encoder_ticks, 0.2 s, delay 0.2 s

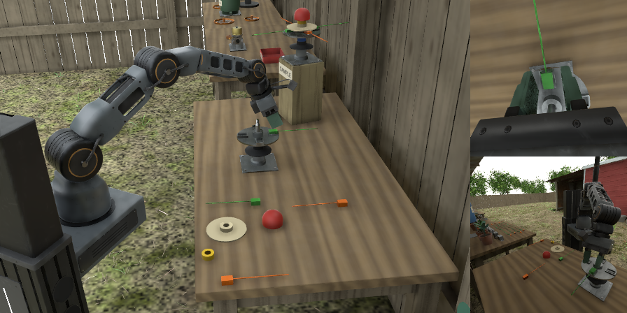R joints 24 51 60 -17 50 -136, 643 -302 160, 21 -34 -92, -85 -52 0, 35. Torso joints 514. Base. Camera -745 -894 848, 77 42 -48, 45 -89 -4
2317,2633,2736,1849,2613,500,35,514,0,0,2048

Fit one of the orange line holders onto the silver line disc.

2394,2644,2751,1867,2534,419,60,514,0,0,2048
